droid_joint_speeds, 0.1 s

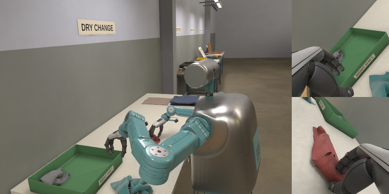R joints 40 48 -29 88 91 -58 -49, 550 -262 824, 13 21 -97, 52 82 25, 31, tips 15 24 124, 21 70 125, 4 70 125. L joints 58 94 -34 141 71 -70 53, 417 337 1021, 8 -1 -100, -100 0 -8, 43, tips 15 -18 124, 21 -75 125, 4 -76 126. Torso joints 247. Base. Camera -203 1063 1539, 51 -82 -26, -86 -51 -5

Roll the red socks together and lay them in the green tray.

[0.00, -0.01, 0.00, -0.01, 0.00, 0.00, -0.01, 0.69, -0.001, 0.015, 0.000, 0.000, -0.021, -0.001, 0.000, -0.010, 0.004, 0.00, 0.00, 0.00, 0.00, 0.00, 0.00, 0.00, 0.55, 0.000, 0.000, 0.000, 0.000, 0.000, 0.000, 0.000, 0.000, 0.000, 0.000, 0.000, 0.000, 0.00]
